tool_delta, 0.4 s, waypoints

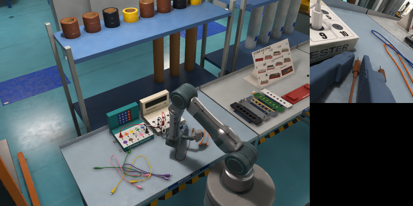R 163 1327 1378, 38 37 85, 93 -16 -34, 15. Base. Camera 1347, -2 63 78, 100 3 0

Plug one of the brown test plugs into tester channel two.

R495503504498499499485 B500500500
